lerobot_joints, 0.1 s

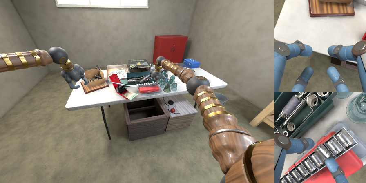R joints 31 88 -89 41 83 -67 -168, 1012 -406 98, 38 0 -93, -93 2 -38, 39, tips 0 -30 179, 145 0 159, 0 28 176, -144 0 159. L joints 48 111 -94 97 -96 64 28, 858 249 271, 53 1 -85, 76 -46 47, 50, tips 0 34 178, 35 0 179, 0 -35 179, -35 0 179. Torso joints 150. Camera 123 -19 669, 78 -18 -60, -22 -97 0
{"right_j1.pos": 30.8, "right_j2.pos": 87.9, "right_j3.pos": -88.7, "right_j4.pos": 40.6, "right_j5.pos": 83.3, "right_j6.pos": -67.1, "right_j7.pos": -167.8, "right_grip.pos": 20, "right_thumb_x.pos": 0.0, "right_thumb_y.pos": -30.0, "right_thumb_z.pos": 178.5, "right_index_x.pos": 144.8, "right_index_y.pos": 0.0, "right_index_z.pos": 158.8, "right_middle_x.pos": 0.3, "right_middle_y.pos": 28.1, "right_middle_z.pos": 176.3, "right_ring_x.pos": -144.5, "right_ring_y.pos": 0.0, "right_ring_z.pos": 159.0, "left_j1.pos": 47.6, "left_j2.pos": 110.7, "left_j3.pos": -93.9, "left_j4.pos": 96.6, "left_j5.pos": -96.2, "left_j6.pos": 63.6, "left_j7.pos": 27.8, "left_grip.pos": 25, "left_thumb_x.pos": 0.0, "left_thumb_y.pos": 34.2, "left_thumb_z.pos": 178.4, "left_index_x.pos": 34.6, "left_index_y.pos": -0.2, "left_index_z.pos": 179.0, "left_middle_x.pos": -0.3, "left_middle_y.pos": -35.1, "left_middle_z.pos": 178.9, "left_ring_x.pos": -34.7, "left_ring_y.pos": -0.3, "left_ring_z.pos": 178.6, "t1.pos": 149.9}

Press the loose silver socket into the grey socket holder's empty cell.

{"right_j1.pos": 30.8, "right_j2.pos": 87.9, "right_j3.pos": -88.6, "right_j4.pos": 40.6, "right_j5.pos": 83.3, "right_j6.pos": -67.2, "right_j7.pos": -167.8, "right_grip.pos": 25, "right_thumb_x.pos": 0.0, "right_thumb_y.pos": -29.4, "right_thumb_z.pos": 178.8, "right_index_x.pos": 145.4, "right_index_y.pos": 0.0, "right_index_z.pos": 158.3, "right_middle_x.pos": -0.7, "right_middle_y.pos": 38.1, "right_middle_z.pos": 180.3, "right_ring_x.pos": -145.1, "right_ring_y.pos": 0.0, "right_ring_z.pos": 158.5, "left_j1.pos": 47.6, "left_j2.pos": 110.7, "left_j3.pos": -93.9, "left_j4.pos": 96.6, "left_j5.pos": -96.2, "left_j6.pos": 63.6, "left_j7.pos": 27.8, "left_grip.pos": 25, "left_thumb_x.pos": 0.0, "left_thumb_y.pos": 33.4, "left_thumb_z.pos": 178.4, "left_index_x.pos": 34.8, "left_index_y.pos": -0.2, "left_index_z.pos": 178.2, "left_middle_x.pos": -0.3, "left_middle_y.pos": -35.8, "left_middle_z.pos": 178.1, "left_ring_x.pos": -34.0, "left_ring_y.pos": -0.3, "left_ring_z.pos": 178.6, "t1.pos": 149.7}
